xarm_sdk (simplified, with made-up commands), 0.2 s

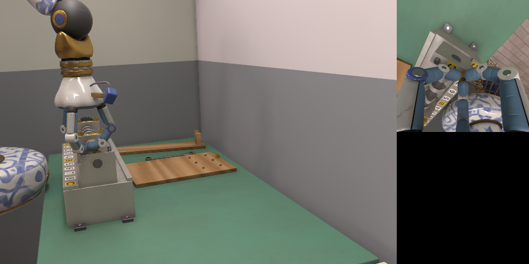R 321 -219 149, -1 0 -100, -100 -9 1, 8, tips 0 -12 132, 11 6 132, -10 6 132. Base. Camera 306 -1027 353, 29 93 -22, 95 -30 -4
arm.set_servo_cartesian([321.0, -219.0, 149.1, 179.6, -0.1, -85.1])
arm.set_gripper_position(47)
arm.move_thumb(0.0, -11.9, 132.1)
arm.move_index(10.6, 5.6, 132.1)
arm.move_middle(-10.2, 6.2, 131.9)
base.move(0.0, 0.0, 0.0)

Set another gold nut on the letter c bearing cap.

arm.set_servo_cartesian([322.1, -218.9, 149.9, 179.6, -0.1, -106.2])
arm.set_gripper_position(0)
arm.move_thumb(0.0, -10.4, 130.6)
arm.move_index(7.6, 4.0, 130.0)
arm.move_middle(-7.7, 3.7, 129.9)
